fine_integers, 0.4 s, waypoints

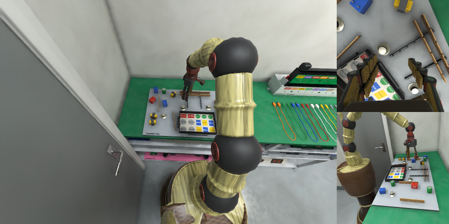R 638 -59 997, -1 1 -100, 74 -67 -1, 68. Base. Camera 48 180 1732, 53 -9 -84, -16 -99 0
63796,-5899,99662,-28591,-12746,110,6806,0,0,0

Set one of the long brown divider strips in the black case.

72299,-15758,94146,-24586,-19571,47,1495,-2,-8,0
